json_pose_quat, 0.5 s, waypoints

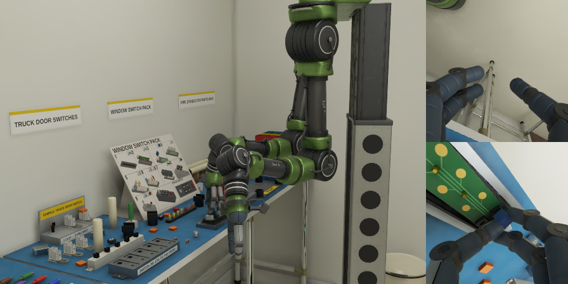R 413 90 41, -5 42 -91, -57 73 37, 0, tips 0 -1 142, 12 19 149, -12 -1 142. L 271 521 73, 0 0 -100, -22 98 0, 29, tips 0 24 145, 12 -23 146, -12 -23 146. Base. Camera 124 1670 545, 17 -97 -16, -98 -17 -1
{"right": {"position": [0.413, 0.090, 0.041], "rotation": [0.040, -0.295, 0.931, 0.213], "gripper": 0.000, "thumb": [0.000, -0.001, 0.142], "index": [0.012, 0.019, 0.149], "middle": [-0.012, -0.001, 0.142]}, "left": {"position": [0.271, 0.521, 0.073], "rotation": [0.001, -0.112, 0.994, -0.001], "gripper": 0.029, "thumb": [0.000, 0.024, 0.145], "index": [0.012, -0.023, 0.146], "middle": [-0.012, -0.023, 0.146]}, "base": [0.000, 0.000, 0.000]}

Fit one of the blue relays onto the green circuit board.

{"right": {"position": [0.414, 0.090, 0.045], "rotation": [0.038, -0.299, 0.929, 0.214], "thumb": [0.000, 0.018, 0.130], "index": [0.012, -0.011, 0.136], "middle": [-0.012, -0.012, 0.136]}, "left": {"rotation": [0.001, -0.111, 0.994, 0.001]}}
